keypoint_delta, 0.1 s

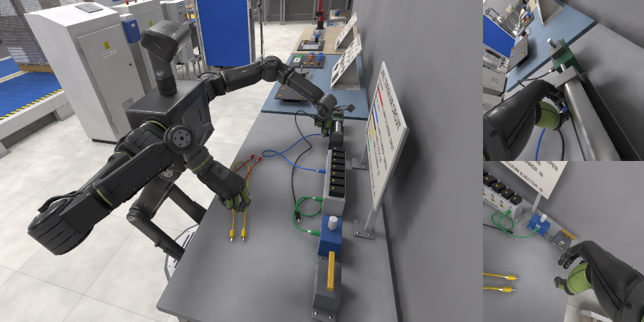R -61 501 465, 0 100 0, 93 0 -37, 24, tips 16 27 124, 24 66 125, 6 66 125, -10 40 66, -21 39 59. L 353 692 1068, 0 100 -8, -23 -8 -97, 7, tips 14 -38 123, 25 -61 125, 5 -60 125, -10 -43 56, -22 -42 51. Base. Camera 749, -5 61 79, 100 8 0

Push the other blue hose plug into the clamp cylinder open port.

R501501499503499499495499502t500500500i500500500m501501500r500500500l500500500 L500497478514504534511498519t508458474i495524489m499523487r500500500l501500500 B500500500
